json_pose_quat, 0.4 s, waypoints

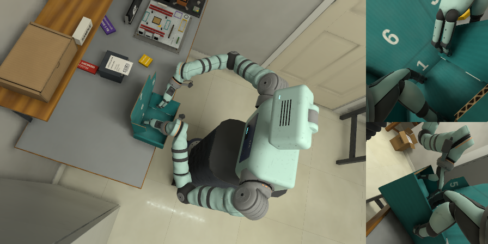R 493 -117 863, 37 18 -91, 4 98 21, 43, tips 13 11 105, 18 67 105, 4 66 105. L 479 4 833, 3 -6 -100, -100 4 -3, 81, tips 13 11 102, 18 -89 104, 3 -90 105. Base. Camera 451 331 1961, -8 -33 -94, -94 -29 19
{"right": {"position": [0.493, -0.117, 0.863], "rotation": [0.186, 0.038, 0.977, 0.099], "gripper": 0.043, "thumb": [0.013, 0.011, 0.105], "index": [0.018, 0.067, 0.105], "middle": [0.004, 0.066, 0.105]}, "left": {"position": [0.479, 0.004, 0.833], "rotation": [0.010, 0.693, -0.720, 0.034], "gripper": 0.081, "thumb": [0.013, 0.011, 0.102], "index": [0.018, -0.089, 0.104], "middle": [0.003, -0.090, 0.105]}, "base": [0.000, 0.000, 0.000]}

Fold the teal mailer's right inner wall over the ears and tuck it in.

{"right": {"position": [0.499, -0.122, 0.849], "rotation": [0.257, 0.029, 0.966, 0.028], "gripper": 0.031, "thumb": [0.013, 0.018, 0.104], "index": [0.018, 0.059, 0.105], "middle": [0.004, 0.061, 0.105]}, "left": {"position": [0.478, 0.004, 0.821], "rotation": [0.017, 0.693, -0.720, 0.031], "gripper": 0.072, "thumb": [0.013, 0.006, 0.103], "index": [0.018, -0.089, 0.105], "middle": [0.004, -0.077, 0.108]}}
